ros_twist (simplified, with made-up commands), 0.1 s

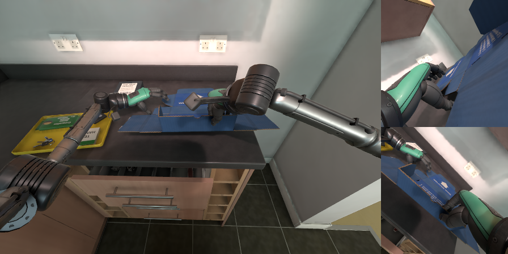R 463 -53 148, 15 3 -99, 96 22 15, 0, tips 16 39 124, 21 52 126, 5 50 124, -13 47 121, -27 49 109. L 663 163 47, 32 -58 -75, -37 65 -66, 80, tips 15 1 125, 21 -94 126, 4 -94 125, -13 -95 122, -27 -92 108. Base. Head 2 40. Camera 113 3 454, 72 3 -69, 4 -100 0

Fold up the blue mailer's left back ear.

right_twist: {linear: {x: 0.000, y: 0.001, z: -0.005}, angular: {x: 0.00, y: 0.00, z: 0.00}}
right_gripper: {position: 0.000}
right_thumb: {thumb_x: 0.000, thumb_y: 0.000, thumb_z: 0.000}
right_index: {index_x: 0.000, index_y: 0.000, index_z: 0.000}
right_middle: {middle_x: 0.000, middle_y: 0.000, middle_z: 0.000}
right_ring: {ring_x: 0.000, ring_y: 0.000, ring_z: 0.000}
right_little: {little_x: 0.000, little_y: 0.000, little_z: 0.000}
left_twist: {linear: {x: -0.002, y: -0.068, z: -0.003}, angular: {x: 0.00, y: 0.00, z: 0.00}}
left_gripper: {position: 0.080}
left_thumb: {thumb_x: 0.000, thumb_y: 0.000, thumb_z: 0.000}
left_index: {index_x: 0.000, index_y: 0.000, index_z: 0.000}
left_middle: {middle_x: 0.000, middle_y: 0.000, middle_z: 0.000}
left_ring: {ring_x: 0.000, ring_y: 0.000, ring_z: 0.000}
left_little: {little_x: 0.000, little_y: 0.000, little_z: 0.000}
cmd_vel: {linear: {x: 0.000, y: 0.000}, angular: {z: 0.00}}
head: {pan: 0.00, tilt: 0.00}
